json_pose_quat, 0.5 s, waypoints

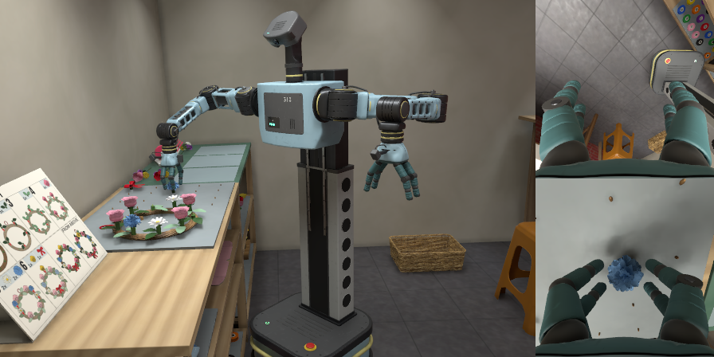R 332 -445 48, 0 -1 -100, -81 -58 0, 54, tips 19 -35 131, 19 35 131, -19 36 131, -19 -35 131. L 202 500 159, 0 0 -100, 0 -100 0, 112, tips 19 66 131, 19 -66 131, -19 -66 131, -19 66 131. Base. Camera 1250 1149 513, -65 -72 -25, -73 68 -5
{"right": {"position": [0.332, -0.445, 0.048], "rotation": [0.003, 0.890, -0.456, 0.002], "gripper": 0.054, "thumb": [0.019, -0.035, 0.131], "index": [0.019, 0.035, 0.131], "middle": [-0.019, 0.036, 0.131], "ring": [-0.019, -0.035, 0.131]}, "left": {"position": [0.202, 0.500, 0.159], "rotation": [0.000, 1.000, 0.000, -0.001], "gripper": 0.112, "thumb": [0.019, 0.066, 0.131], "index": [0.019, -0.066, 0.131], "middle": [-0.019, -0.066, 0.131], "ring": [-0.019, 0.066, 0.131]}, "base": [0.000, 0.000, 0.000]}

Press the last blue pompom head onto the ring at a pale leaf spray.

{"right": {"position": [0.332, -0.445, 0.041], "gripper": 0.020, "thumb": [0.019, -0.025, 0.130], "index": [0.019, 0.025, 0.130], "middle": [-0.019, 0.026, 0.131], "ring": [-0.019, -0.025, 0.130]}}
